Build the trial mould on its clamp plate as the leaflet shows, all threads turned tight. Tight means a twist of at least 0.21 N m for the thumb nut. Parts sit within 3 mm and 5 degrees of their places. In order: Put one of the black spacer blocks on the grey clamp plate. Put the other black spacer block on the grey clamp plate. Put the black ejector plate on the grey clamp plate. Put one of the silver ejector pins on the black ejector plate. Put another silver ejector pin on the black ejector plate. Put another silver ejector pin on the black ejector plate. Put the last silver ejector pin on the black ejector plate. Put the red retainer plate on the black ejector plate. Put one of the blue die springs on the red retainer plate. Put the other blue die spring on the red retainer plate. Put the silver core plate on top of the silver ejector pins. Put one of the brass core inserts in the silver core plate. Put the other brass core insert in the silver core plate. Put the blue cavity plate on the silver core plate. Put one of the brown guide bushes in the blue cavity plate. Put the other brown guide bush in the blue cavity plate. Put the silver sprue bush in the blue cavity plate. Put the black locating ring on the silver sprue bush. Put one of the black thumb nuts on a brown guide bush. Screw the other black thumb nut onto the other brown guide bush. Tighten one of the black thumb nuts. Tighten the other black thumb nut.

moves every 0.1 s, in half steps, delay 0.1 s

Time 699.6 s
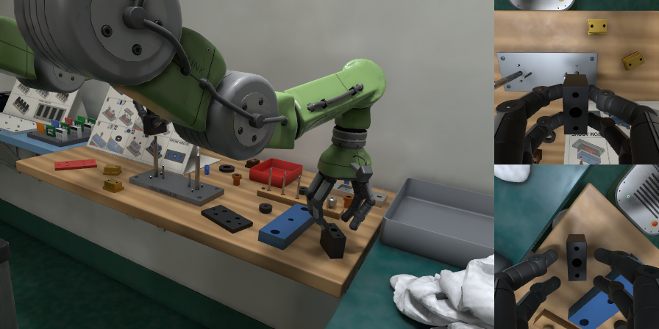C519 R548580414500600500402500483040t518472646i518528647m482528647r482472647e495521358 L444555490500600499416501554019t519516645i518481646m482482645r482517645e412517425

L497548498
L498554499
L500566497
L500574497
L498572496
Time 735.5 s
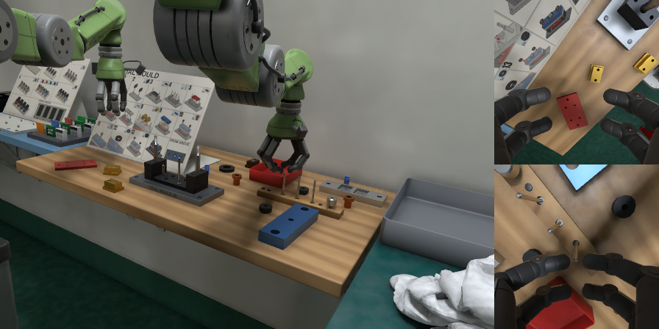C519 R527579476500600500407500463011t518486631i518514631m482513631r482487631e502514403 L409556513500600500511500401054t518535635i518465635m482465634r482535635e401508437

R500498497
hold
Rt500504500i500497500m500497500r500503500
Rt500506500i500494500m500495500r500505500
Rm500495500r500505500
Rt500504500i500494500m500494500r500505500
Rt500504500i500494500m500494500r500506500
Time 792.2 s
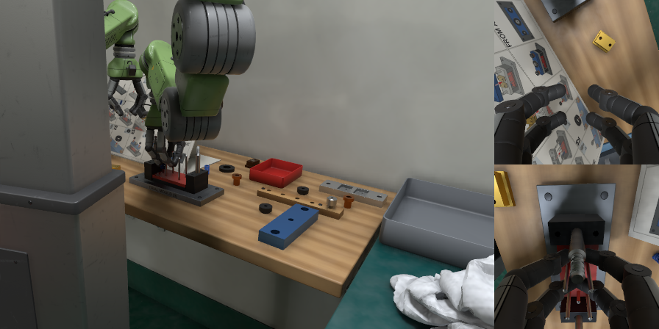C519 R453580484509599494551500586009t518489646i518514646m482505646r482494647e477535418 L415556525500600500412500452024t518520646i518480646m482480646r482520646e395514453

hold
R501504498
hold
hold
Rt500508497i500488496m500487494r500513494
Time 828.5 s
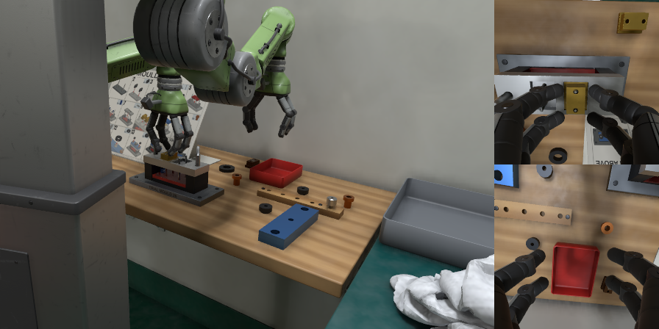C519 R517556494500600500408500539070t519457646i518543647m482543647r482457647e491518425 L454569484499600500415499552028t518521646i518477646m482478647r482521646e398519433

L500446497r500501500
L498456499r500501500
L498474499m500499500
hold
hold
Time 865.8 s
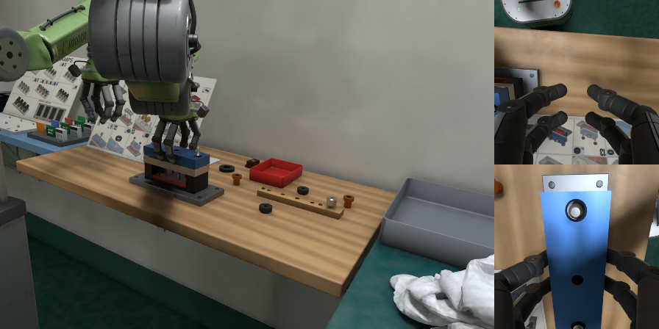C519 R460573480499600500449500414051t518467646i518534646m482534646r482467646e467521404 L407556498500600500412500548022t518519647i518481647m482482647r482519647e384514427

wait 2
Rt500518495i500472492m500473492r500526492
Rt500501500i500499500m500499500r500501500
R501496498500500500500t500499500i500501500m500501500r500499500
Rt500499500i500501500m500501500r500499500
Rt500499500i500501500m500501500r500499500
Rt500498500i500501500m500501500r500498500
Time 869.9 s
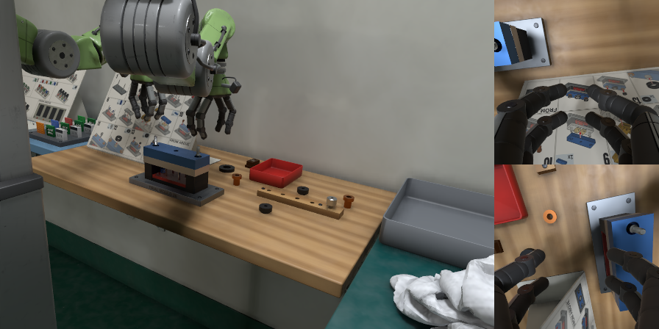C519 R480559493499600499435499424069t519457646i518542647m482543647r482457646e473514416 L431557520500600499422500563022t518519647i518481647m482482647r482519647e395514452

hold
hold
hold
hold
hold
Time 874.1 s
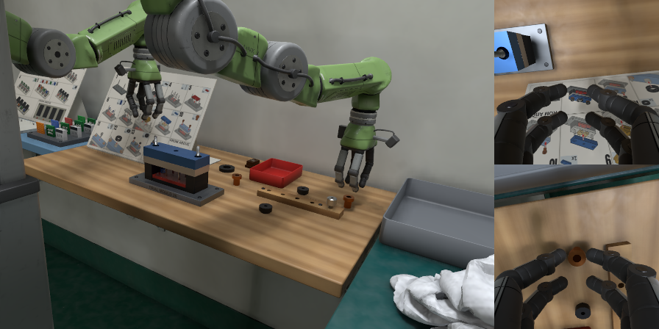C519 R570580468500600500438500422021t519481647i518519647m482519647r482481646e511513417 L431556517500600500422500562022t518519647i518481647m482482647r482519647e395514452

R496542499
R499536502
R498522499
hold
hold
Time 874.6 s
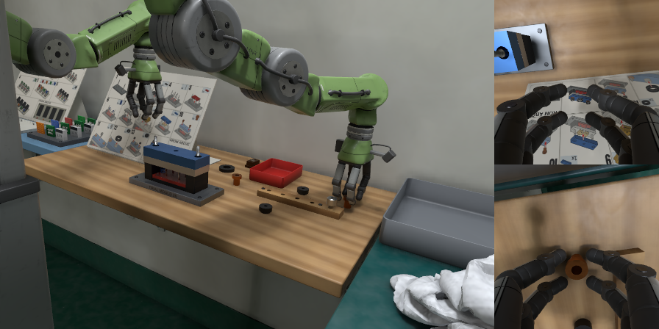C519 R569589468500600500438500421021t519481647i518519647m482519647r482481646e511515418 L431556517500600500422500562022t518519647i518481647m482482647r482519647e395514452

hold
hold
hold
Rt500505500i500495500m500495500r500505500
hold
Rt500505500i500495500m500495500
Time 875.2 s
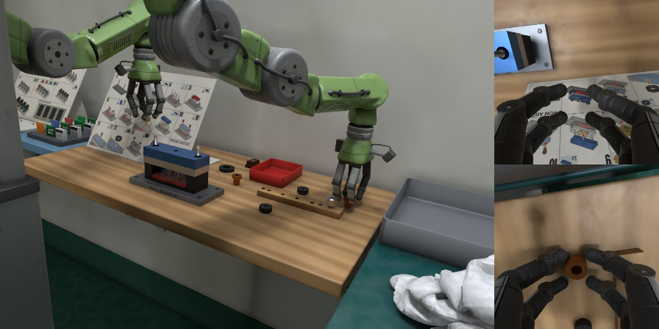C519 R569589468500600500438500421018t519483647i518517647m482517647r482483647e511515418 L431556517500600500422500562022t518519647i518481647m482482647r482519647e395514452

Rt500505500i500495500m500495500r500505500
Rt500505500i500495500m500495500r500505500
Rt500505500i500495500m500495500r500505500
Rt500505500i500495500m500495500r500505500
Rt500505500i500495500m500495500r500505500
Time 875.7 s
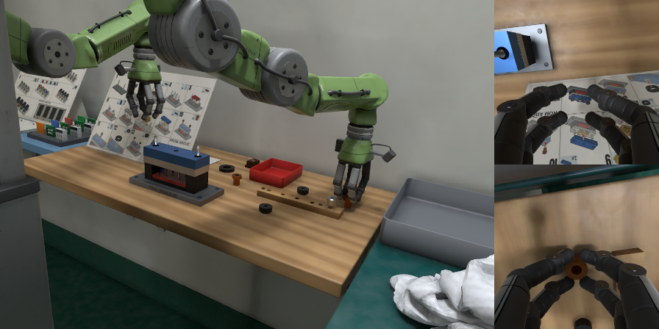C519 R569589468500600500438500421003t519491647i518510647m482510647r482490647e511515418 L431556517500600500422500562022t518519647i518481647m482482647r482519647e395514452

Rt500504500i500495500m500495500r500505500
Rt500502499i500496499m500496499r500503499
Rt500507496i500489495m500490495r500510495
Rt500512494i500483491m500484492r500516492
Rt500513494i500482491m500482491r500517491
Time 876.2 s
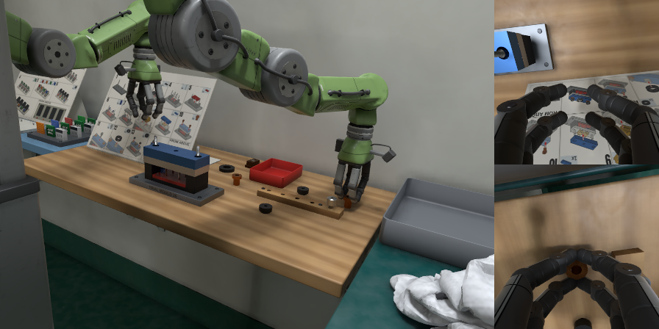C519 R569589468500600500438500421000t519494646i518506647m482506646r482494646e511515418 L431556517500600500422500562022t518519647i518481647m482482647r482519647e395514452

Rm500486493r500514493
R497484500t499508497i500488495m500489495r500511495
R494464501t499506497i500490495m500491496r500509496
R476448499i500490495
R447442499
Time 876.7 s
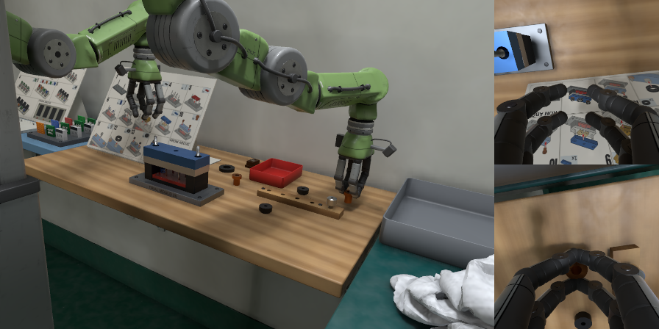C519 R569585468500600500438500421000t519497646i518504646m482503645r482497645e511515417 L431556517500600500422500562022t518519647i518481647m482482647r482519647e395514452

R418444501t499507496i500488494m500489495r500511495
R399450502t499509496i500487493m500488494r500512494
R391456503t499510495i500485492m500486493r500514493
R389458505
R388462504
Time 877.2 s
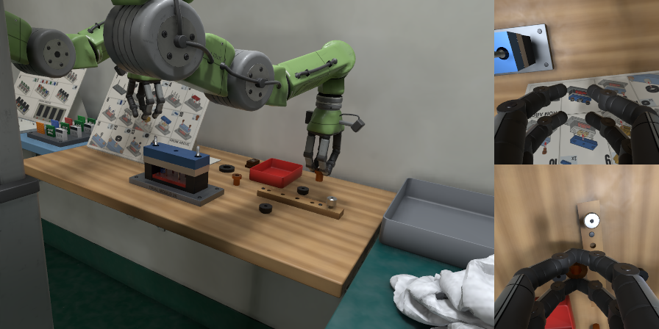C519 R547572469501600501438501421000t519497646i518504646m482503645r482497645e497517411 L431556517500600500422500562022t518519647i518481647m482482647r482519647e395514452

R389464502
R389462502
R389462502
R388462504
R388462504
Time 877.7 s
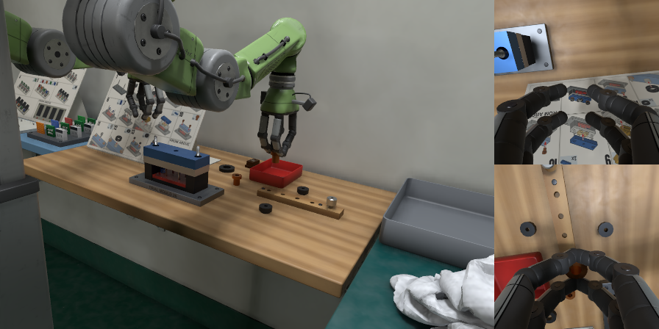C519 R519562470501600501438501421000t519497646i518504646m482503645r482497645e483517404 L431556517500600500422500562022t518519647i518481647m482482647r482519647e395514452

R391462503
R391464503
R389464502
R389464502
R396472503
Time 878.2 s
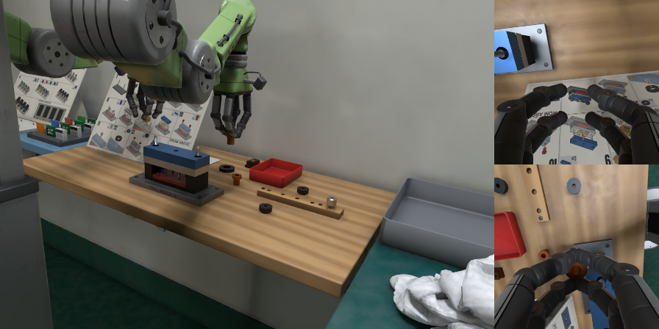C519 R491553471501600501438501421000t519497646i518504646m482503645r482497645e474514399 L431556517500600500422500562022t518519647i518481647m482482647r482519647e395514452

R409488502
R436510501
R467530500
R488532499
R498518499
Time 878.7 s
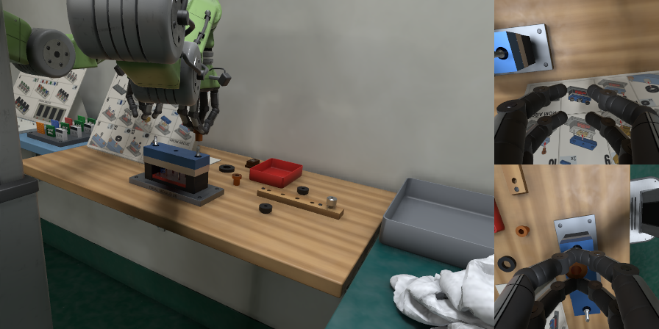C519 R474554472500600500438500421000t519497646i518504646m482503646r482497645e470515398 L430556517500600500422500562022t518519647i518481647m482482647r482519647e395514452

hold
R500498497
hold
R500500497
R500504497502500501500e500500497
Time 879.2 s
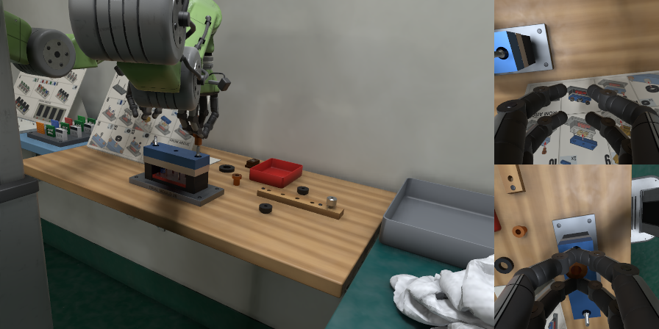C519 R474556472500600500438500421000t519497646i518504646m482503646r482497645e470517398 L431556517500600500422500562022t518519647i518481647m482482647r482519647e395514452

R500510497e501502496
R500514497
R500518497
R500522500
R498522499
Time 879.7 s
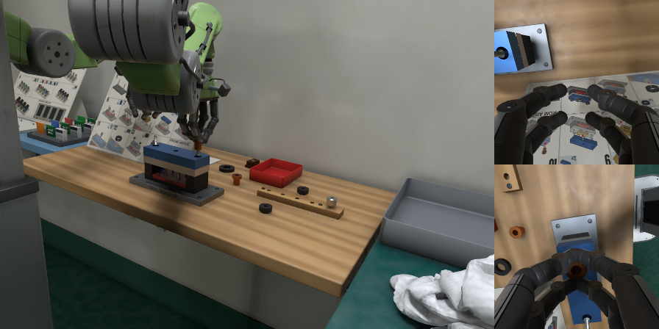C519 R474559472499600501438500421000t519497646i518504646m482503646r482497645e470518397 L431556517500600500422500562022t518519647i518481647m482482647r482519647e395514452

R500516497
R501510496
R500506497
R500508497
R500508497
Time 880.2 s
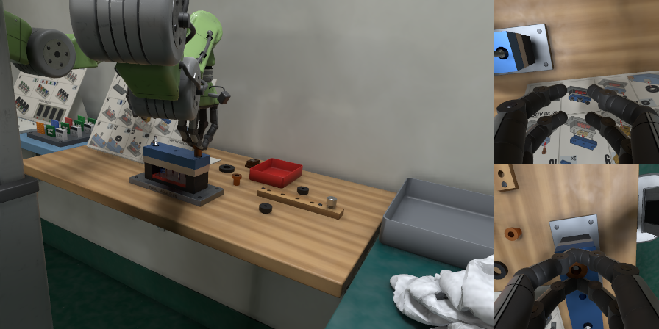C519 R474563472499600501438500421000t519497646i518504646m482503646r482497645e470520397 L431556517500600500422500562022t518519647i518481647m482482647r482519647e395514452

R500506497
hold
hold
hold
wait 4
R501506498
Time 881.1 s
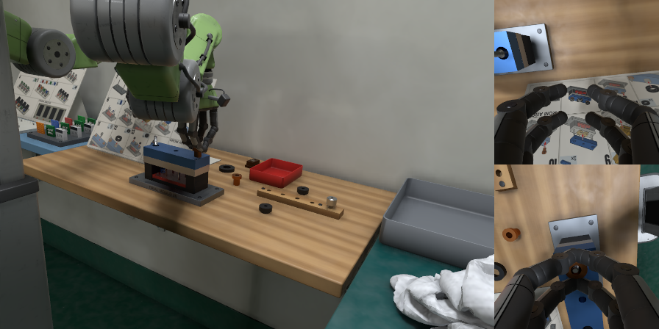C519 R474564471499600501438500421000t519497646i518504646m482503646r482497645e470521396 L431556517500600500422500562022t518519647i518481647m482482647r482519647e395514452

R501512498
R501514498
R500510497
R500508497
R498506499
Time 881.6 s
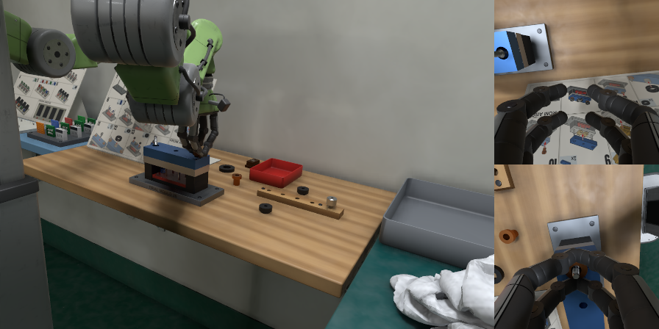C519 R474567471499600501438500421000t519497646i518504646m482503646r482497645e470523396 L431556517500600500422500562022t518519647i518481647m482482647r482519647e395514452

hold
hold
hold
R500500497t499507496i500488494m500489494r500511494 L519502492
Rt499496499i500501498m500502498r500499498 L541506484
Rt499484501i500515501m500516501r500485501 L565512475
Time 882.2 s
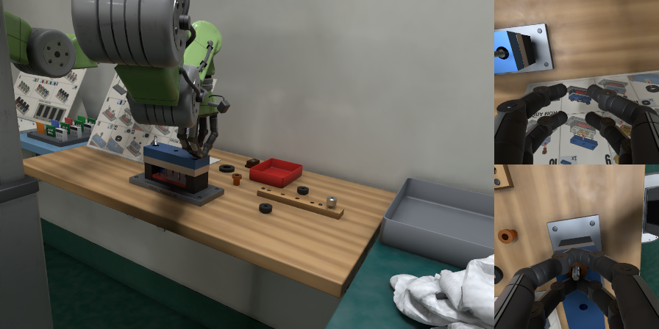C519 R474568472499600501438500421000t519497646i518504646m482503646r482497645e470523396 L432556517500600500422500562022t518519647i518481647m482482647r482519647e396514452

Rt499480502i500520502m500521502r500480502 L583514469
Rt499480501i500522502m500521502r500479502 L594516464
R500496497t500486500i500513501m500511501r500488501 L597516464
R500480497t500496500i500509500m500505500r500496500 L594516464
R502460497t500502500i500503500m500501500 L587514469
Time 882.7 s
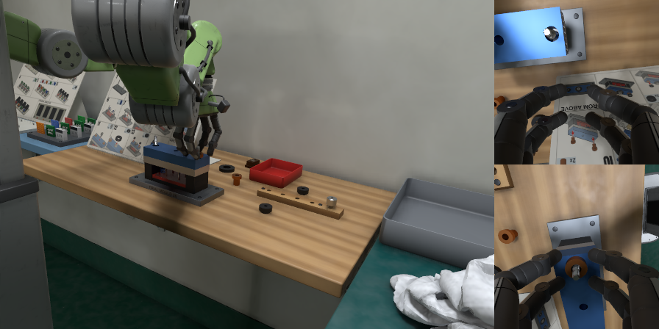C519 R474567471499600501438500421033t518474646i518523647m482523647r482476646e470523396 L453560510499600500422499562022t518519647i518481647m482482647r482519647e403514453

R515450497i500499500r500501500 L569512473
R525456494m500499500 L550510478
R528474494500498500500i500497500 L534506486
R525488494 L529506489
R536498493i500499500 L540512485
